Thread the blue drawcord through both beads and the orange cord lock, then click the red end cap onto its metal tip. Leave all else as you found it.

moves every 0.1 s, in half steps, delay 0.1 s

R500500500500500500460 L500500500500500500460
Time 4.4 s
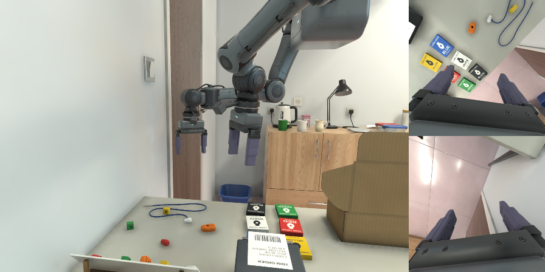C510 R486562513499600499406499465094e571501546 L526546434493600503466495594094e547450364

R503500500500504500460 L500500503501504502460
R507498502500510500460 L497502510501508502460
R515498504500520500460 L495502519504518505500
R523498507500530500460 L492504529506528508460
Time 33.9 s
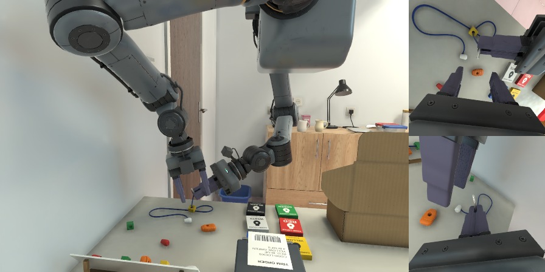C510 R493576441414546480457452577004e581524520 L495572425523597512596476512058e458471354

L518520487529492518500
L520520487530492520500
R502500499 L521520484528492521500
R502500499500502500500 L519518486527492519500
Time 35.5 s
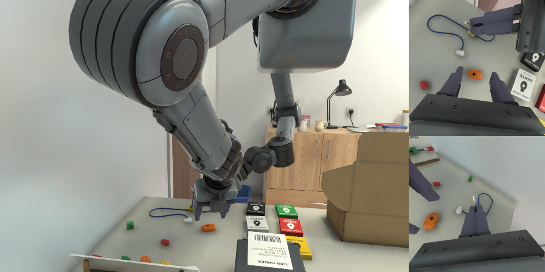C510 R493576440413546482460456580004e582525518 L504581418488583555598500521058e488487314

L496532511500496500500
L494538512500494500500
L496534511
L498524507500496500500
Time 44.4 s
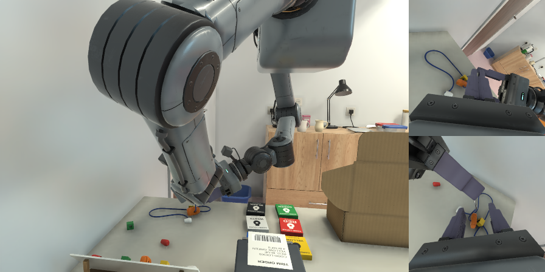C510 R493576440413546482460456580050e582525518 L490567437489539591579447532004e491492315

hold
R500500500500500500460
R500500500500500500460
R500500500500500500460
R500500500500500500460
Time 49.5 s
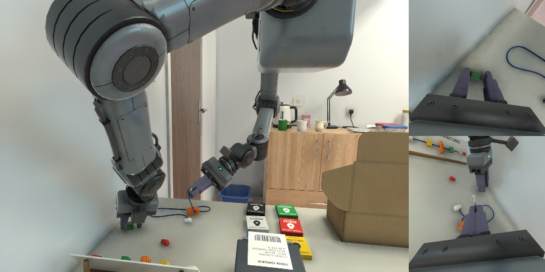C510 R489575441425541449435439546003e567516541 L450589421467580550591511541032e476486326

hold
hold
L499500498
hold
L499500498
hold
hold
L500500500500500500468
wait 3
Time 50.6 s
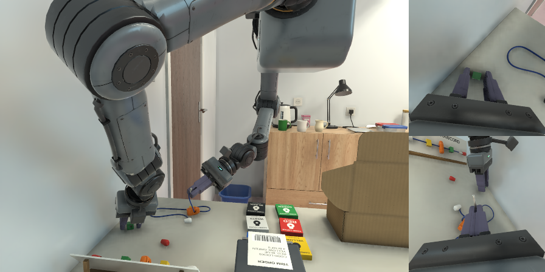C510 R489575441425541449435439546003e567516541 L450589421467580550591512541032e476485326

hold
hold
L500498500
L502486499
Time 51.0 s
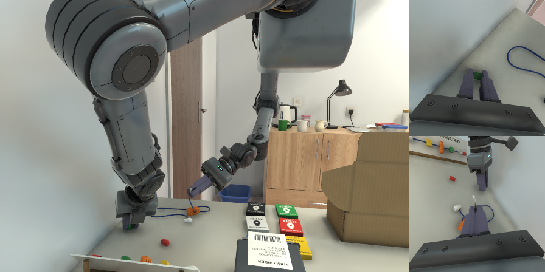C510 R489575441425541449435439546003e567516541 L450589421467580550591512541017e476485326

L507476502498500497500
L529470508489502486500e479474506
L551468514481502474500
L559468515477502470500
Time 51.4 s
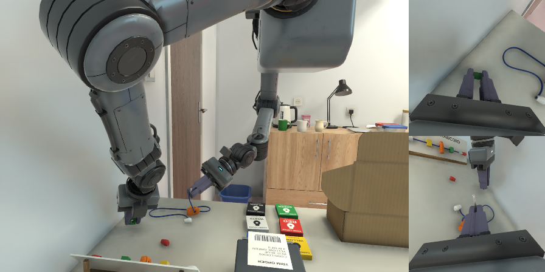C510 R489575441425541449435439546003e567517541 L451586421469582549591510541017e475482325

L564468515474502469500
L565468513474502469500
L562468513474502469500
L562468513474502469500
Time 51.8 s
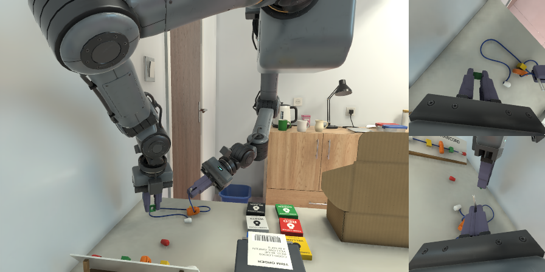C510 R489575441425541449435439546003e567517541 L466578425491594532592495538017e467478334

L565468513474502469500
L565466513476502468500
L565466513474502469500e474484578
L564466515474502469500
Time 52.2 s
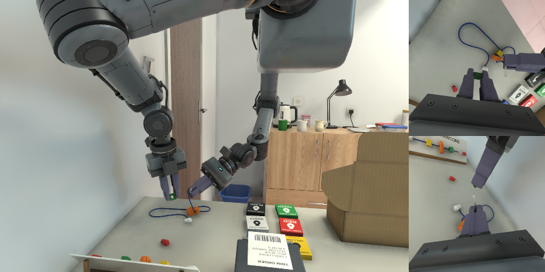C510 R489575441425541449435439546003e567517541 L478571427511598517591483539017e460476349

L558470517475502471500e484486578
L536486518486500481500e489486561
L512502516494500492500e493490538
L502506509e498496517
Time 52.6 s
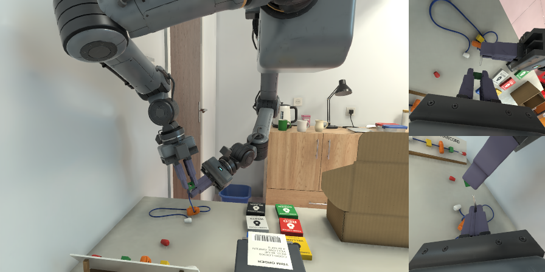C510 R489575441425541449435439546003e567516541 L491565431532595499586471542017e456472365

hold
L501500502
hold
hold
hold
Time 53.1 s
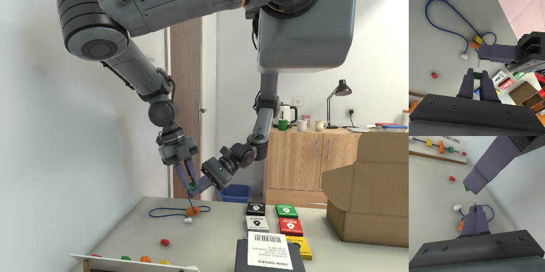C510 R489575441425541449435439546003e567516541 L491566432533594499586471542017e456472367

L499506506499502498500
L498510511
L500510513499502498500
L498510511
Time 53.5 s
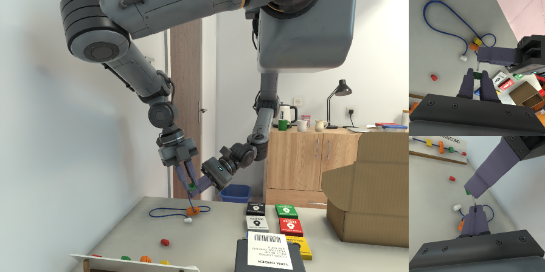C510 R489575441425541449435439546003e567517541 L491567434534594498586470541017e456473369

L497512512
L498512511
L499508508
L499504506
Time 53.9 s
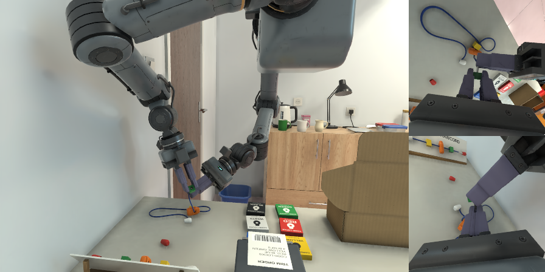C510 R489575441425541449435439546003e567516541 L491569436534594497586470541017e457474372

hold
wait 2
L500500500500500500516
hold
hold
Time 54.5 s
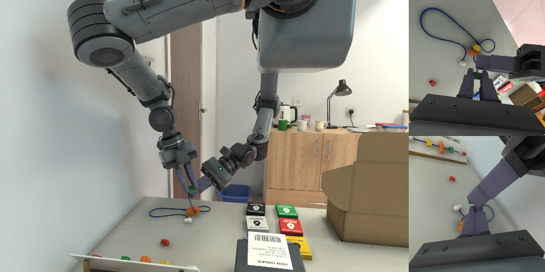C510 R489575441425541449435439546003e567516541 L491570437534594497586470541017e457474373

hold
hold
hold
L502500496
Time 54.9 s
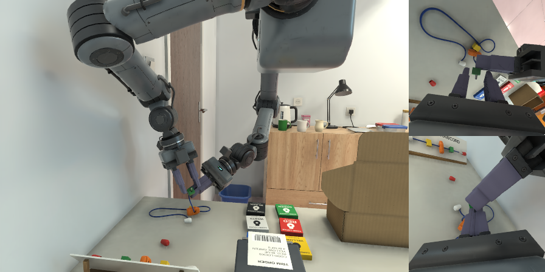C510 R489575441425541449435439546003e567516541 L491570437534594497586470541033e457474373

L504500489
L505500484500498500500
L507500482
L506500488
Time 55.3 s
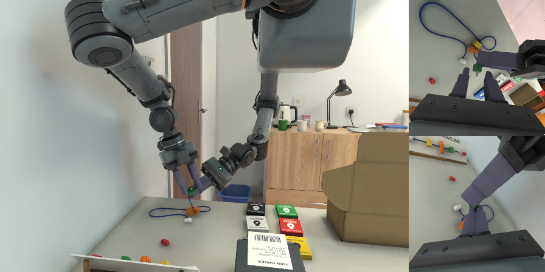C510 R489575441425541449435439546003e567516541 L492570434534594498586470542033e457474371

L504500495
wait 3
L500500500500500500467
hold
hold
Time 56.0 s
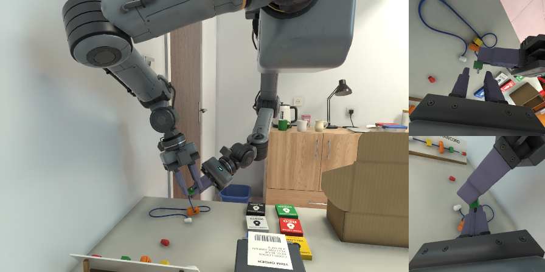C510 R489575441425541449435439546003e567516541 L492570433534594498586470542033e457474369

hold
hold
hold
hold
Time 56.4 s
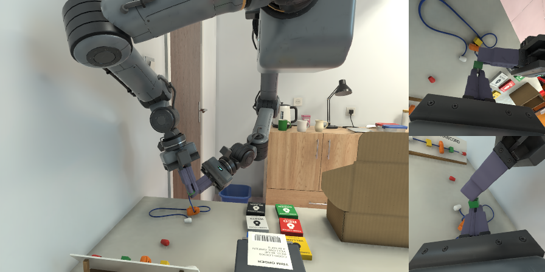C510 R489575441425541449435439546003e567516541 L492570433534594498586470542004e457474369

hold
hold
hold
R500500500500500500537
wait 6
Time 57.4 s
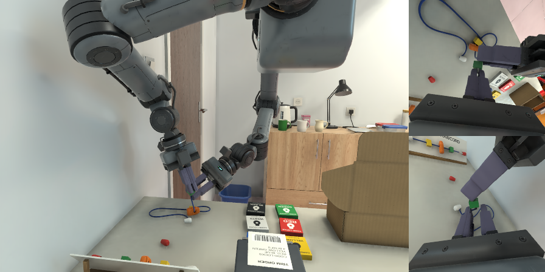C510 R489575441425541449435439546026e567516541 L492570433534594498586470542003e457474369

hold
hold
hold
hold
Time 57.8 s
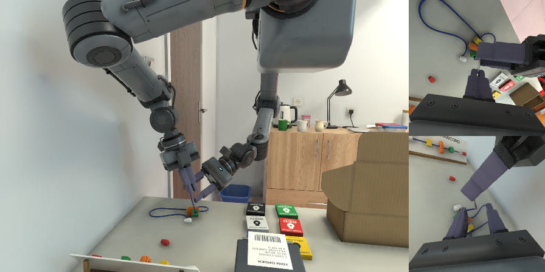C510 R489575441425541449435439546040e567516541 L492570433534594498586470542003e457474369

hold
hold
hold
R500500500500500500460
hold
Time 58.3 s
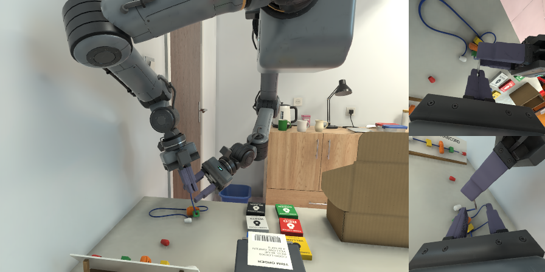C510 R489575441425541449435439546040e567516541 L492570433534594498586470542003e457474369

hold
hold
hold
hold
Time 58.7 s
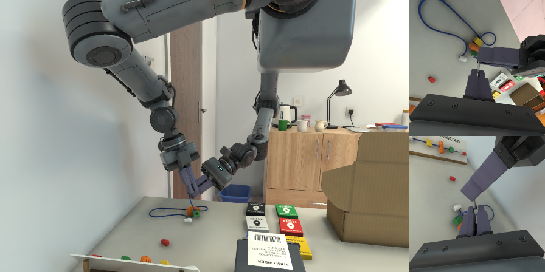C510 R489575441425541449435439546004e567516541 L492570433534594498586470542003e457474369

hold
hold
hold
hold
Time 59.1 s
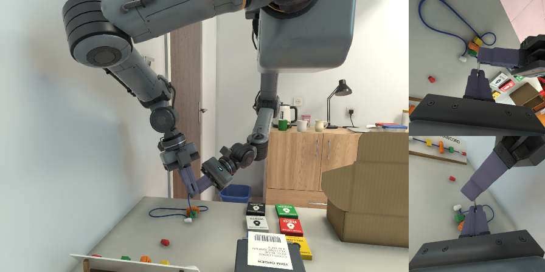C510 R489575441425541449435439546003e567516541 L492570433534594498586470542003e457474369

L500500500500500500531
hold
hold
hold
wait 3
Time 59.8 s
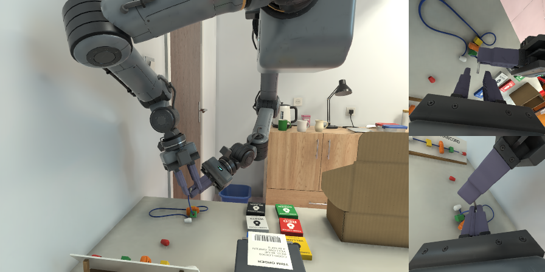C510 R489575441425541449435439546003e567516541 L492570433534594498586470542034e457474369

hold
L501494494
L502486483
R500500500502498503500 L496488468497494502500
R497498500506496505500 L481504452493484508500
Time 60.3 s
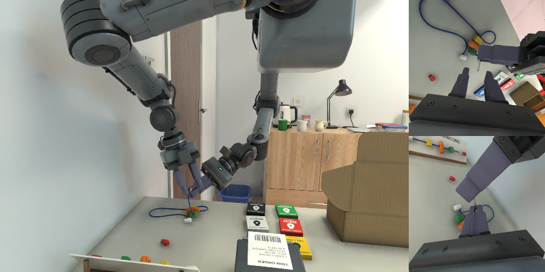C510 R489575441425541449435439546003e567516541 L493568432534594498586470542034e457474367

R497494500513492510500 L471520442488478511500
R496490498521486514500 L466528438487474512500
R494490499526482518500 L464532442488472514500
R492490499527482519500 L464534442486472515500
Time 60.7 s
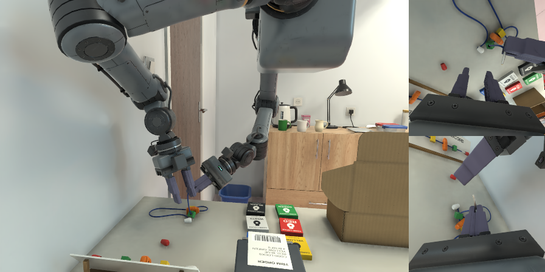C510 R489574441425541448438431536003e566516542 L487571420528596495580480556034e458473358

R492488499527482519500 L464534442486472515500
R493488500527482519500 L465534444488474514500
R494490499527482519500e478494511 L470530450488478511500
R494490499526482521500 L478520464492484509500
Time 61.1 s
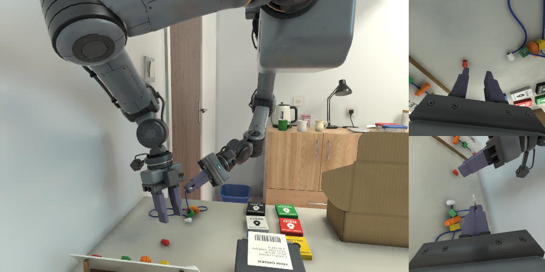C510 R487572441426541446446417511003e563515544 L479579407518598491568494573034e460475350

R493490500527482522500 L486510481495490506500
R494490499528482521500 L495504494
R494490499527482519500
R493490500527482519500
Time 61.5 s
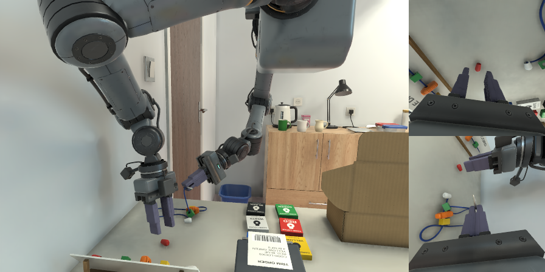C510 R486570441427541445460409486003e559514546 L476582402515598488561500579034e461476348

R493490500527482519500 L500500500
R494490499527482519500
R496492498523484517500
R497494500517488512500
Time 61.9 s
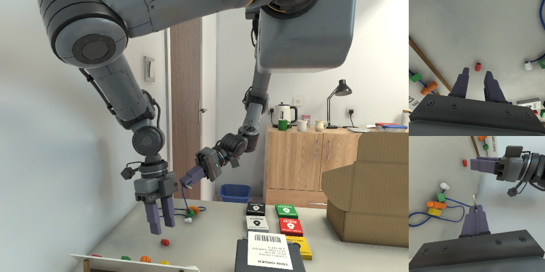C510 R484567441429541443477410463003e556512548 L476582402515598488562500579034e461476348

R497496500510494507500
hold
hold
R500500500500500500500
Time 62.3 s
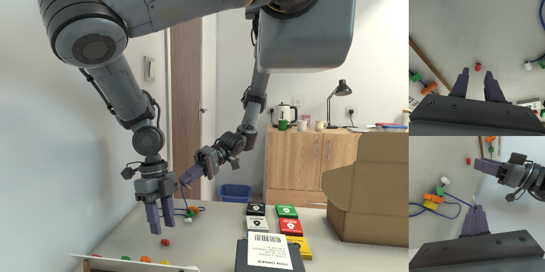C510 R484567441429542443485413454003e555512548 L476582402515598488562500579034e461476348

hold
L500504500
L500512500
L501522502
L502536503
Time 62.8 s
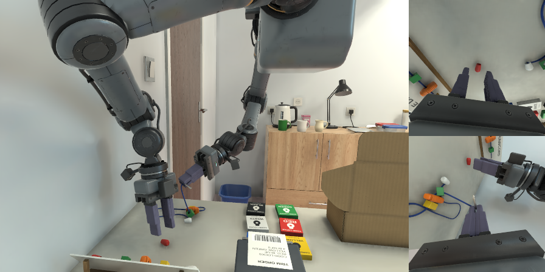C510 R484567441429542443485413454003e555512548 L476583402515598488562500579034e461476348

L503540500
L502530499
L501518502e501504504
Le498498504
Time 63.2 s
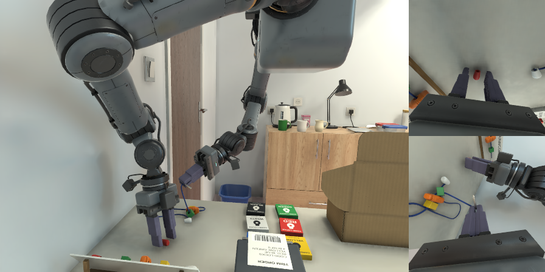C510 R484567441429542443485413454003e555512548 L477590402515598488562500579034e462480350

L498502501
hold
hold
L500502500500500500465
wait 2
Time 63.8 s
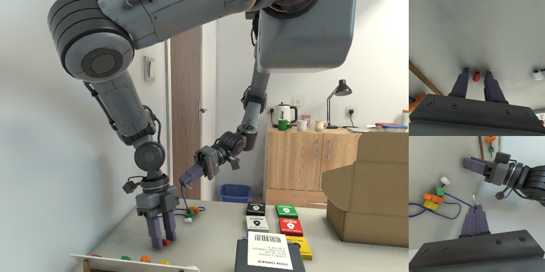C510 R484567441429542443485413454003e555512548 L477591402515598488562500579034e462480351

hold
hold
hold
hold
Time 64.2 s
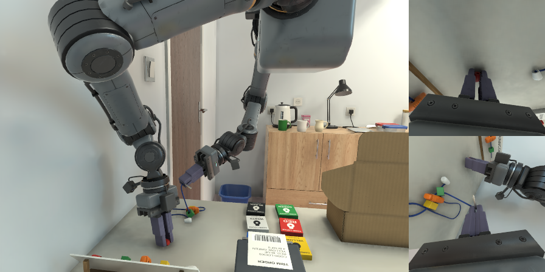C510 R484567441429542443485413454003e555512548 L477591402515598488562500579013e462480351

hold
L499496498
L500484500503500500500
L510472513512502499500
L523468530524504495500
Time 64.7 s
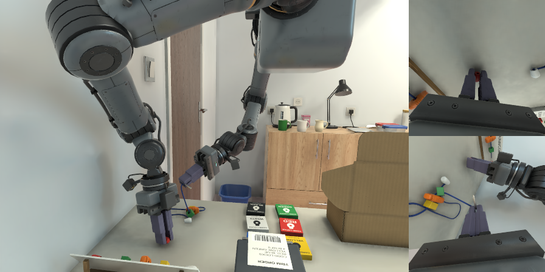C510 R484567441429542443485413454003e555512548 L477589403515598490562499579013e462479350

L533468543532506493500
L536470548537506492500
L537470549537508492500
L537470549537508492500
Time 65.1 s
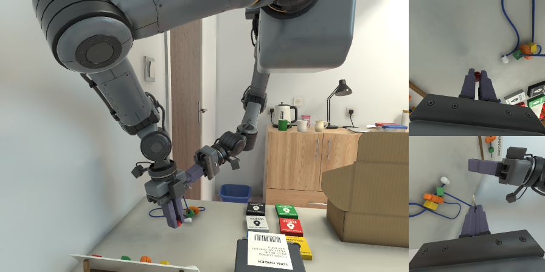C510 R484567441429542443485413454003e555512548 L484582412520597513565477573013e464478340

L537470549537508492500
L538470547537506492500
L536468548537506492500
L535468549537508492500
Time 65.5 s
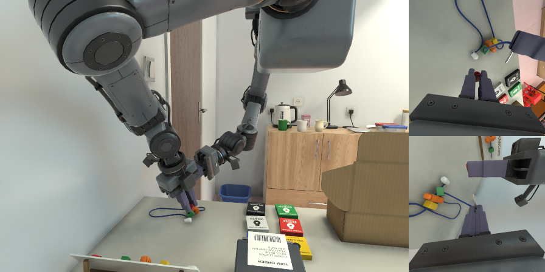C510 R484566441429542443485413454003e555512548 L491576421526590534567458561013e469479331

L524472545531506494500e510504487
L506482531518502497500
L493490518
hold
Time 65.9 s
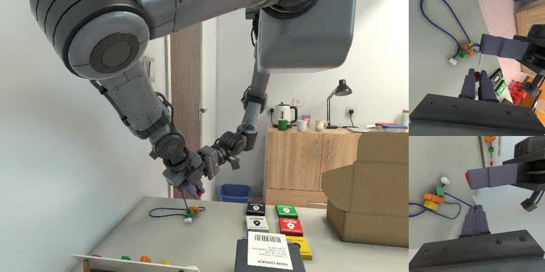C510 R484567441429542443485413454003e555512548 L496570431531580552567443548013e472480328

hold
hold
L492502506499500498500
L486500511
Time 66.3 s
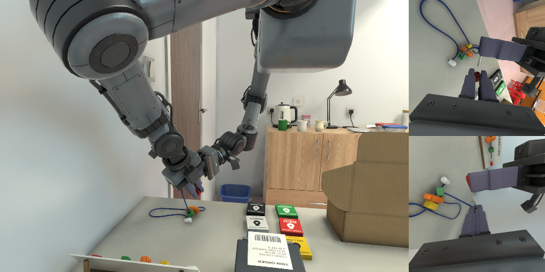C510 R484567441429542443485413454003e555512548 L495570431531580552567443548013e471480329

L486498511499500498500
L492498509
L493498508
L492498506
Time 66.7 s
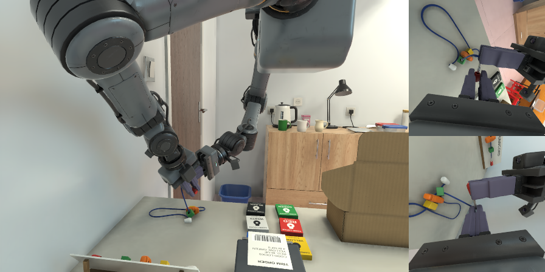C510 R484567441429542443485413454003e555512548 L493570434532580551566443548013e470480331

L490498507
L490496507
L493496508
L495500504
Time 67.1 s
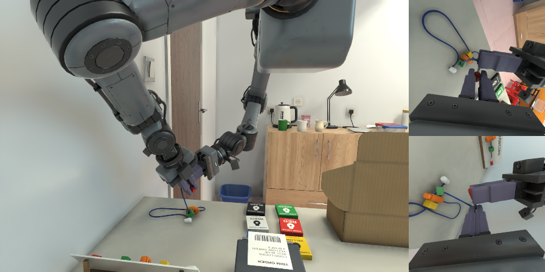C510 R483567441429542443485413454003e555512548 L491569435532580551566443548013e469480333

L498500501
hold
hold
R500498500500500500515
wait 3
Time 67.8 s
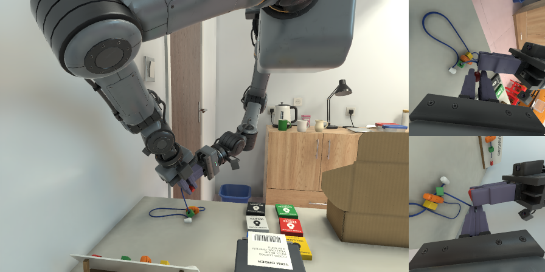C510 R484566441429542443485413453003e555512548 L491569436532580551566443548013e468480333

R501500502
hold
hold
hold
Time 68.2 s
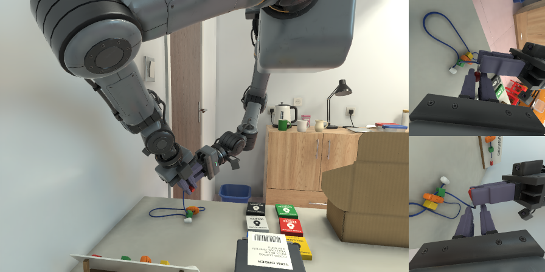C510 R484566441429542443485413454018e555512548 L491569436532580551566443548013e468480333

R502498503
R508492511
R512490516504496495500 L500502500502500503500
R512494516510488487500 L497506500504502509500
R505502506515482484500e466470528 L495512496509504516500
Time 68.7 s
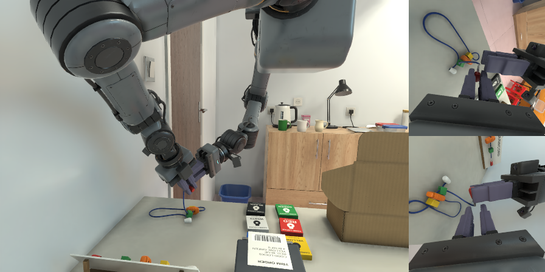C510 R485565443431544443485413453018e555510551 L491569435531580552567443548013e469480333

R498512494517480480500 L490518493515504524500
R496518485517480477500 L489524488520504530500
R496518481519478476500 L492526489521506532500
R495518484520478477500 L491524492521506532500
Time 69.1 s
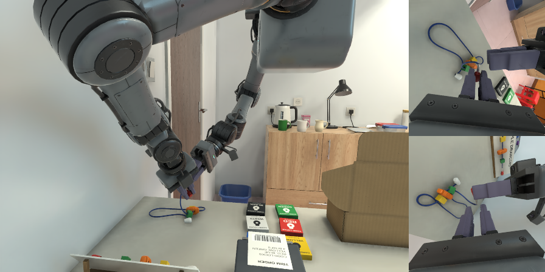C510 R486567442446560440480423440018e547505554 L489573434520578559577450540013e473482327

R493518488520478477500 L488522491521506532500
R495518486520478477500 L490522490521506532500
R495518486520478477500 L490522490521506532500
R496518488519478476500 L490522490521506532500
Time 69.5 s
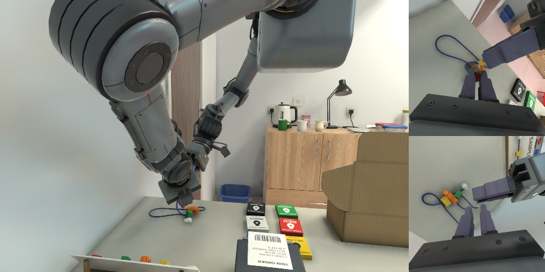C510 R484571439468576444479436426018e532504551 L487578432505571570589465529013e481486320

R496518488519478476500 L490522490521506532500
R496516488519478476500 L493520490521506532500
R496514488520478477500e419490439 L493520490521506532500
R498512491517482480500 L494522492520506530500
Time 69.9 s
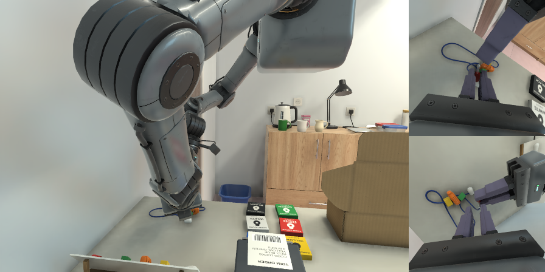C510 R483575436490587452482451415018e515504540 L485583430493558581597483520013e488491318

R498510494512488486500 L495528494517504525500
R500506497508492491500 L498528497510502517500
R502502499 L500520500506502508500
R500504497 L498510501
